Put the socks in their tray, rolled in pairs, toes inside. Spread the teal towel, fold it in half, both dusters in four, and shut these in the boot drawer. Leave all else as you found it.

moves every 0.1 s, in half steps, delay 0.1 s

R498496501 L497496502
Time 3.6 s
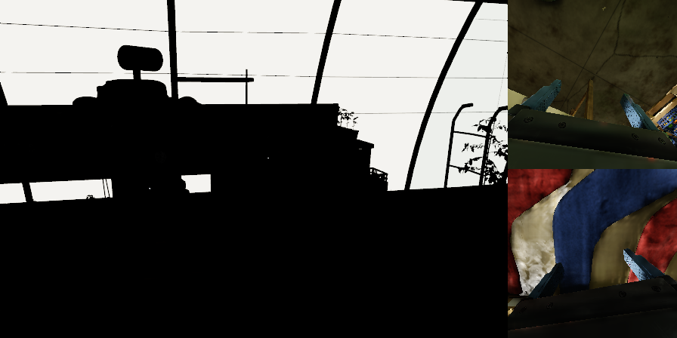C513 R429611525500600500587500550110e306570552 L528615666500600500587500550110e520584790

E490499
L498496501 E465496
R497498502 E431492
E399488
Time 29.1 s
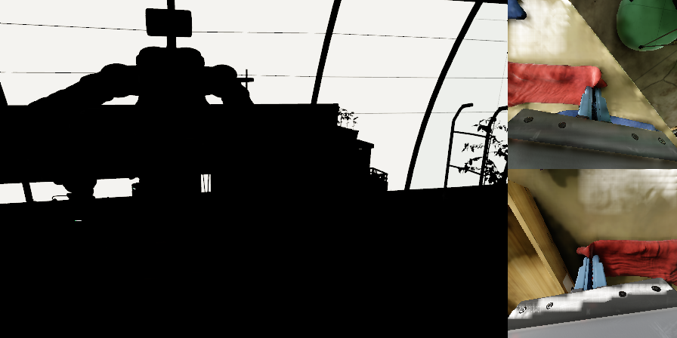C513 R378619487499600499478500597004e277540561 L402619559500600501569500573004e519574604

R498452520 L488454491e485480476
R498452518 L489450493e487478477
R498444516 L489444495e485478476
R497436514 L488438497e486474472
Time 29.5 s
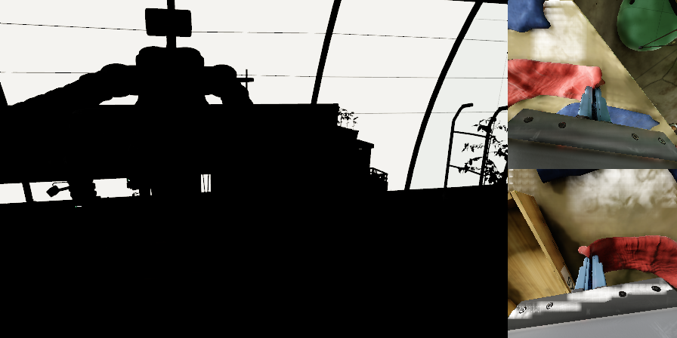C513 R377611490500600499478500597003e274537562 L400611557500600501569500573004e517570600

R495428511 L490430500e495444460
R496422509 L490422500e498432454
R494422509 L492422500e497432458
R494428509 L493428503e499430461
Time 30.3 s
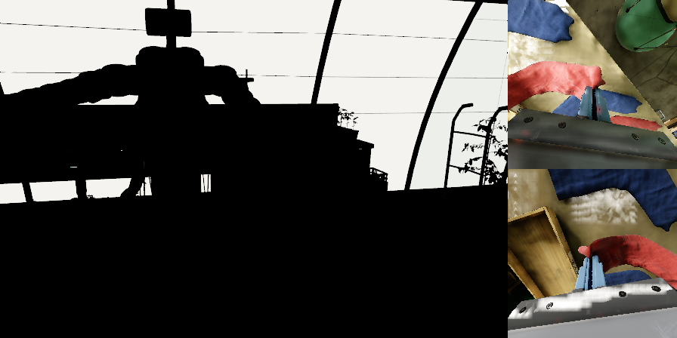C513 R375584494500600500478500597003e269527562 L396584556500600500569500573004e517547587

R545486520 L542486514
R562488524 L561488520
R580488528 L576488527
R588488530e565512468 L582490529500498500500
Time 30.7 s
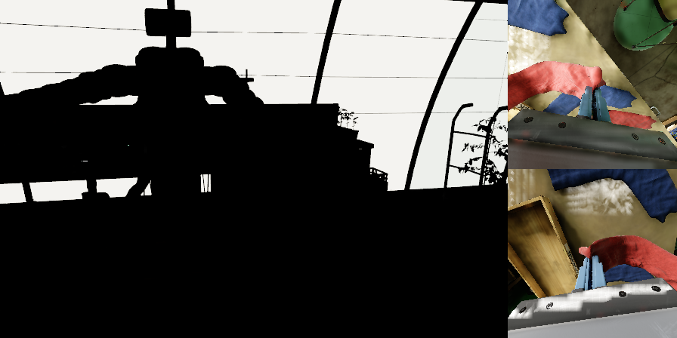C513 R385582497499600500478500597003e276528558 L406581559500600500568500573004e528547592

R591490531e572508465 L588492530
R591492531e575510466 L588494530
R586494528e572516471 L580496528
R580496526e569514475 L574494527
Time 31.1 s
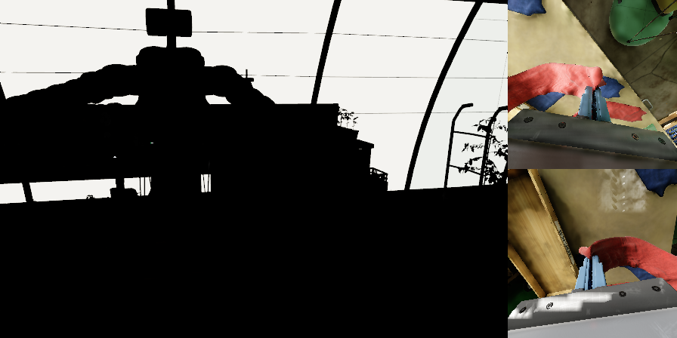C513 R402580503499600500478500597003e286529553 L422581564500600500568500574004e540545601

R572498526 L568496526
R564498525 L560498524500498500500
R560498524 L556500523
R562498524 L558500523e545484545
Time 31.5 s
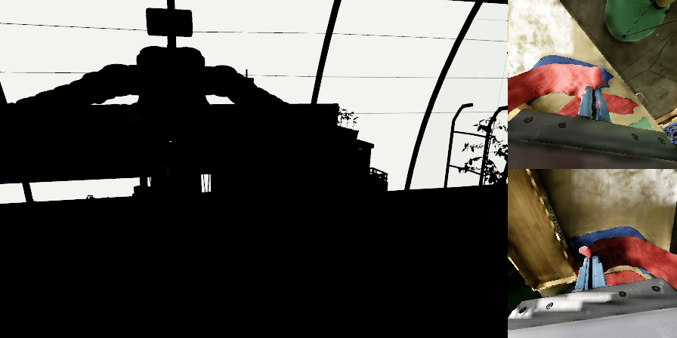C513 R418580508499600500478500597003e298531548 L436580569499600500567500574004e553543612

R561500522 L558500523e547484547
R557500521 L555498521
R557500521 L552500522
R557502521 L550500522500498498500
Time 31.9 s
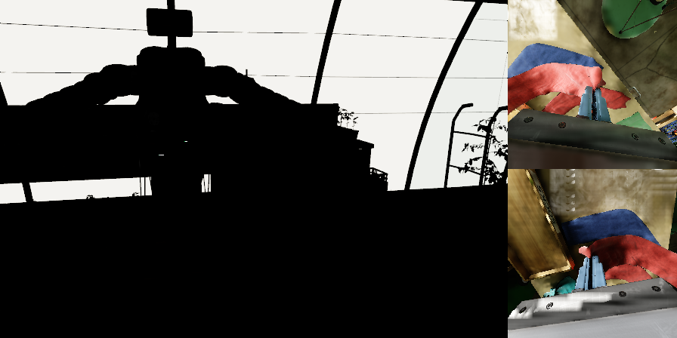C513 R431581512499600500478500597003e309532545 L449581573499600500567500574004e563540622

R555504521e556506490 L549502521
R552504522 L549504521
R551502520 L547506521
R545504518 L543506520
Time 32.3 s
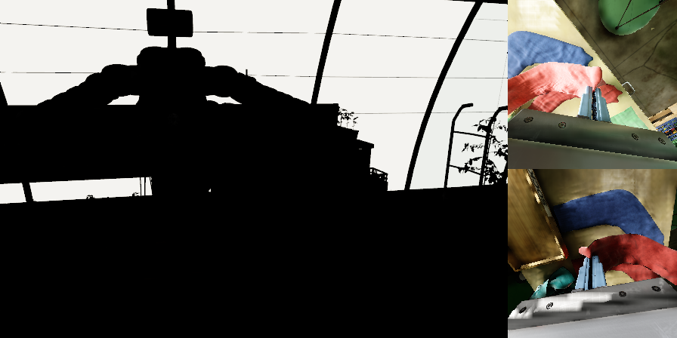C513 R443582516499600500478500597003e320533543 L460582577500600500566500575004e571538633

R528502512 L524502514
L507498506
hold
hold
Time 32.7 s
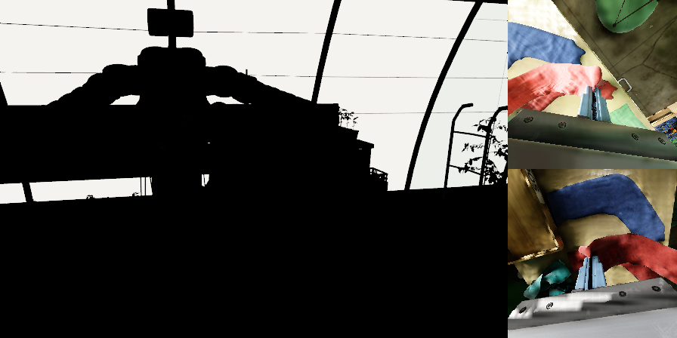C513 R450583519499600500478500597003e326535543 L466583580500600500566500575004e575537640

hold
hold
hold
R497496503 L497498503
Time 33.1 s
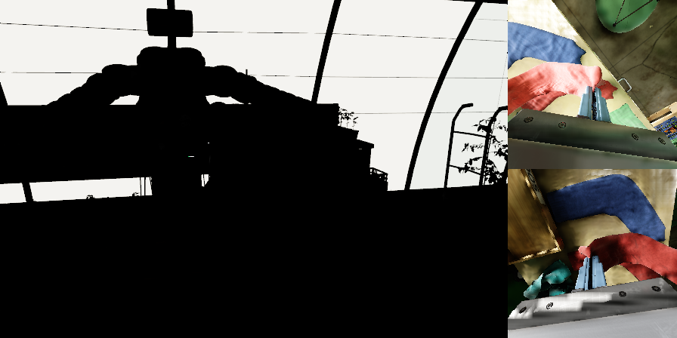C513 R450583519499600500478500597003e326535543 L466583580500600500566500575004e576537640

L495498503
R496498501
hold
hold
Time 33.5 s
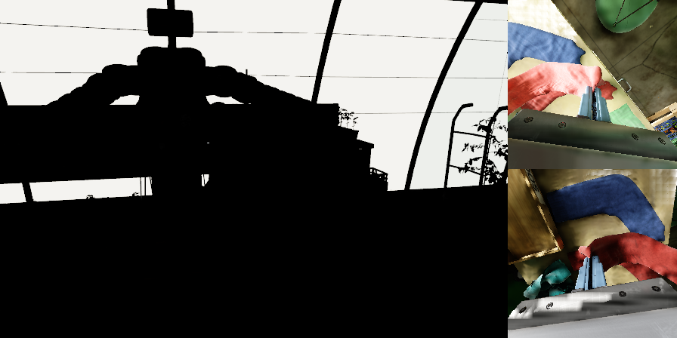C513 R449583519499600500478500597003e326535543 L466583580500600500566500575004e576537640

hold
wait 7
R508502502 L508502502
R518508502 L518508500
R524512501 L525512499
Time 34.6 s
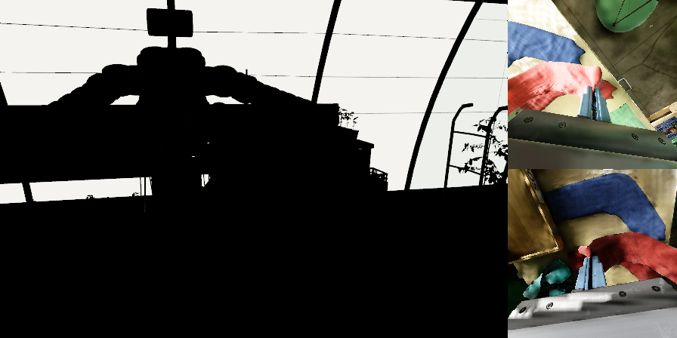C513 R451584519500600500478500597003e326535543 L467583580500600500566499575004e576537641

R523514499 L523514499
R521516499 L521516499
R517518498 L519518498
R515520497 L516522500e507498514
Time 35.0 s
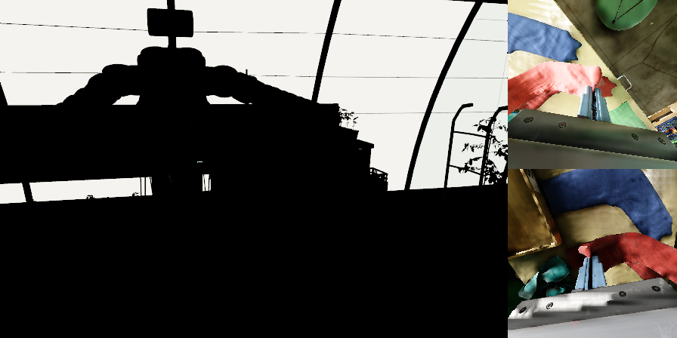C513 R456588518499600500478500597003e332537543 L473588579500600501566500575004e579537646

R517524496 L516526500
R518528494 L517528498
R516532493 L517534498
R514534493 L517534498
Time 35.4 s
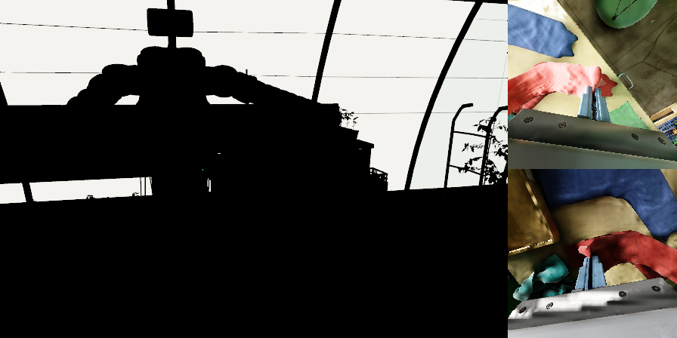C513 R460594517499600500478500597003e336539543 L477594579500600501566499575004e580536649

R513532495 L515532499
R513530495 L514528501
R512526492 L513526499
R510524492e526508504 L513526499
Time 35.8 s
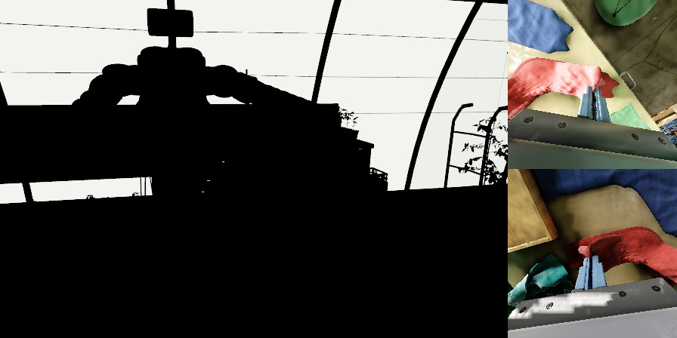C513 R464602515499600500478500597003e341543545 L481601578500600500566500575004e581539653

R510526492e526508504 L512526501
R510524494 L512524501
R510524494 L512524501
R510524494 L512524501
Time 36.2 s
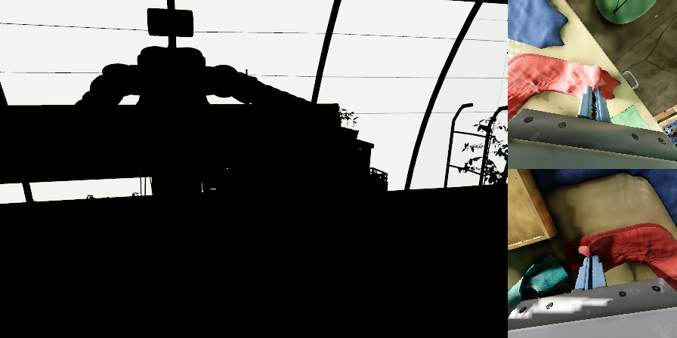C513 R466608513499600500478500597003e344545545 L484608578500600500566500575004e581540656

R508522494 L510522500
R507520495 L508522500
R507518495 L508520500
R507520495 L508520500
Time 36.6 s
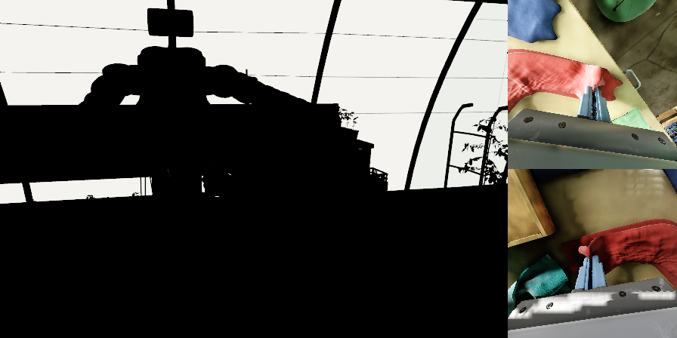C513 R468613511499600500478500597003e347547546 L486613578500600501566499575004e582541658

R505520495 L506518499
R505518495 L506518501
R505516497 L504516501
R502508498 L502508500
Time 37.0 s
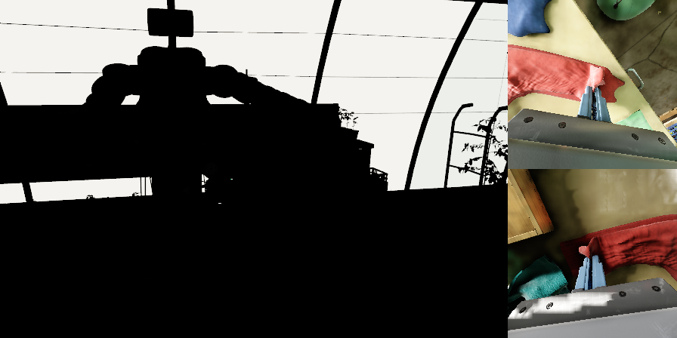C513 R470617510499600500478500597003e349548547 L488617577500600501566499575004e582542659

hold
hold
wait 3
L498496500
hold
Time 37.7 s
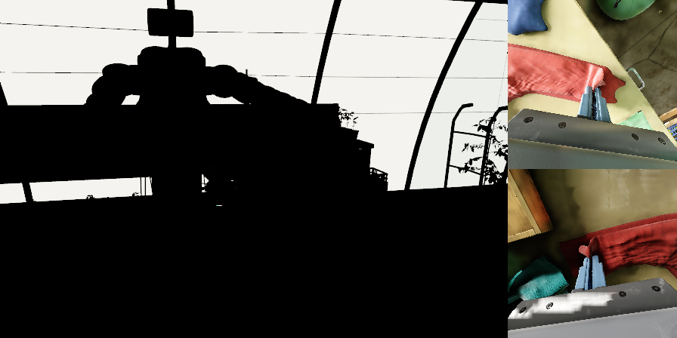C513 R470618510499600500478500597003e350549547 L488618577500600500566500575004e581542659

hold
hold
R494504501 L498506502
R492512498 L497514503e497504493
R493514496 L499514504
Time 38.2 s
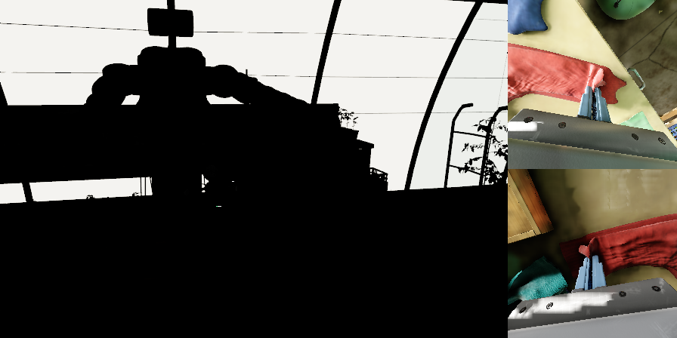C513 R470620510499600500478500597003e349550547 L488620577500600500566500575004e581543659

R495508495500500500510 L502508502500498500506
R497502495500500500507 L501504506
R499500494500500500517 L502500509500500500516
R500498492 L504498509
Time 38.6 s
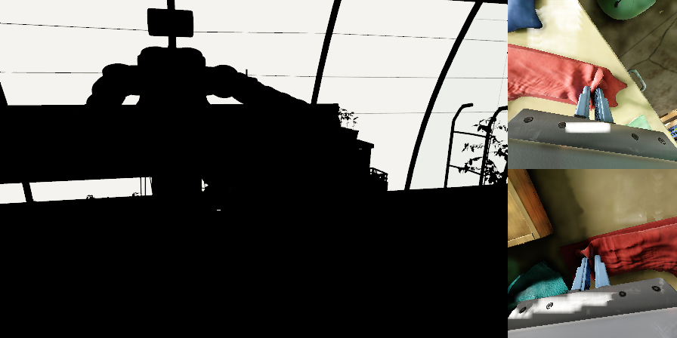C513 R469621508499600500477500597010e349550548 L489621578500600501566500575019e581543659

R500496492498500500517 L504498509500500500507
R500496492 L504498509
R500496492500500498508 L506496510500500500508
R500496492 L506496510
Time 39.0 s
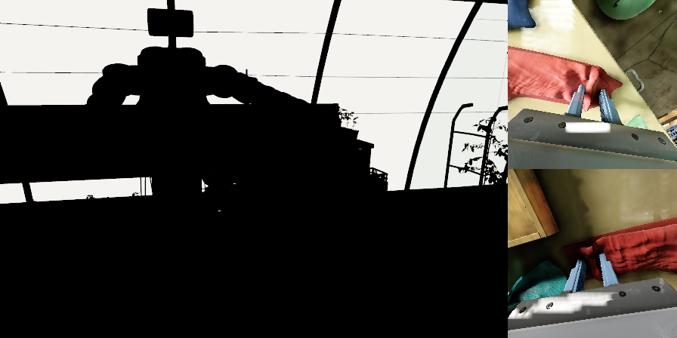C513 R470621506499600499477500597035e350550547 L490621579500600501566500575035e582542661

R500498492500500500507 L504496509500500500507
R499498494 L503498507
R499496496 L501498506
R498492498 L501494504
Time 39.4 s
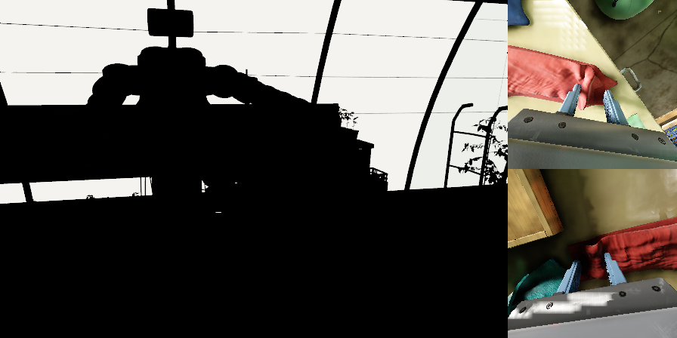C513 R470621504499600500477500597042e352550547 L492621581500600501566500575042e583541664

R498488500500500500504 L499488504500500500504
R498484500e517490498 L498484502
R498482502 L498482502
R498486502 L500486502
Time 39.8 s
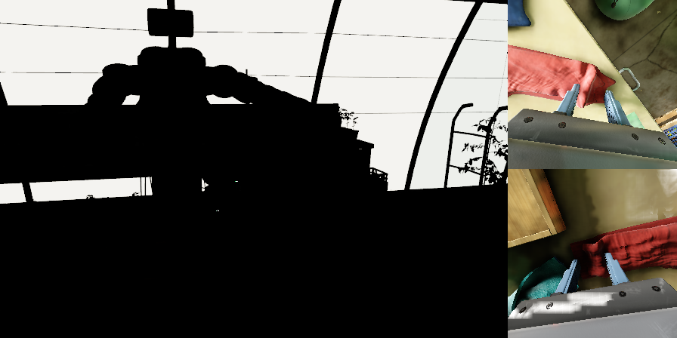C513 R470619504499600500477500597046e352548547 L492619581499600501566500575046e584541664

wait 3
R498496502
hold
hold
R496496501
hold
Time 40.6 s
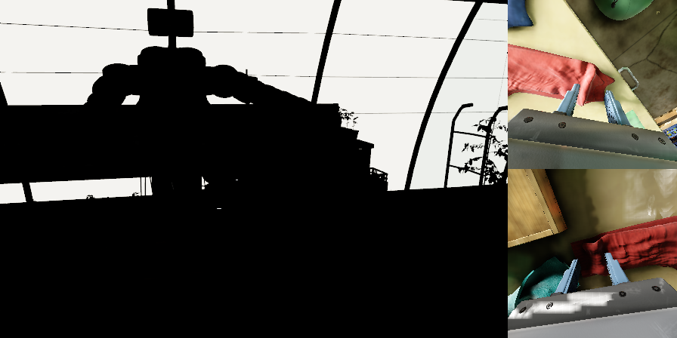C513 R470618504499600500477500597046e351547547 L492618581499600501566500575046e584540664

hold
hold
R488466499492490500500 L508468502498512500500
R478436499485482501500 L520438504498524500500
R471422500484476500500 L523424505498528498500
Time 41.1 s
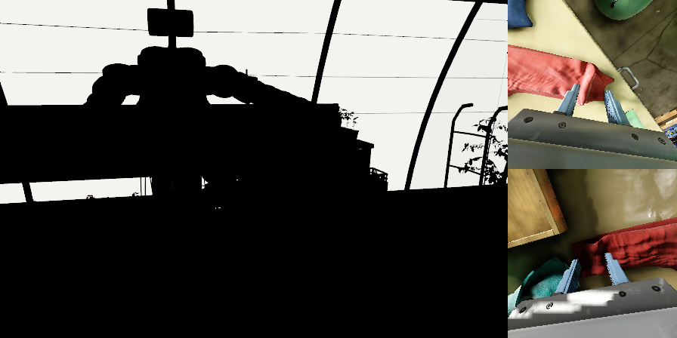C513 R469614503499600496473504596046e347544545 L494614581500600500570500571046e586536666

R470432504485476501500 L520430504500528498500
R471440502483476502500 L520442501500528500500
R472450504483476502500 L521450497500530500500e509468504
R473462510483474502500 L520460494500528500500
